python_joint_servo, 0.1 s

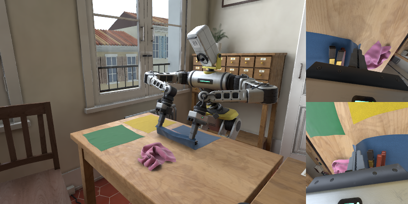R joints 94 21 -101 97 67 -76 -8, 512 -42 810, 42 -1 -91, -91 2 -42, 2. L joints 88 47 -94 106 66 -73 -28, 519 189 810, 42 -1 -91, 91 -2 42, 2. Torso joints 277. Base. Camera 1269 690 1210, -67 -70 -24, -72 69 -1
right.servo_j([1.639, 0.365, -1.757, 1.697, 1.174, -1.323, -0.133])
right.gripper.move(0.002)
left.servo_j([1.538, 0.823, -1.634, 1.850, 1.144, -1.270, -0.492])
left.gripper.move(0.002)
torso.move(0.277)
base.move(0.000, 0.000, 0.000)

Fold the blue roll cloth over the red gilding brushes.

right.servo_j([1.654, 0.382, -1.786, 1.810, 1.074, -1.338, -0.016])
right.gripper.move(0.000)
left.servo_j([1.529, 0.879, -1.644, 1.970, 1.035, -1.252, -0.403])
left.gripper.move(0.001)
